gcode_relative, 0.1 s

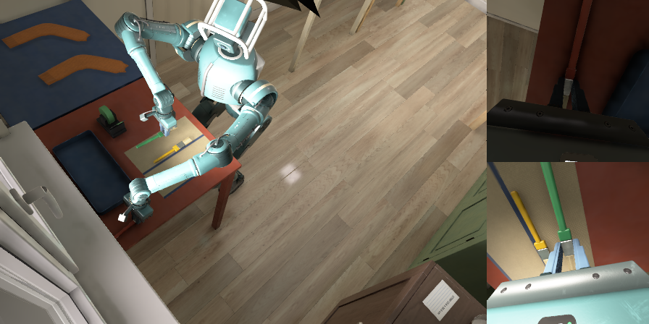R 363 6 60, 1 0 -100, -3 -100 0, 21. L 671 251 14, 18 1 -98, 10 -100 1, 15. Base. Camera 858 762 1331, -44 -29 -85, -73 66 16

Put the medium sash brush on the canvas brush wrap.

T1 G91 G1 X-7.4 Y19.5 Z-1.6 A0.1 B0.0 C0.7 S0.4
T2 G91 G1 X0.0 Y0.0 Z0.0 A0.0 B0.0 C0.0 S0.0
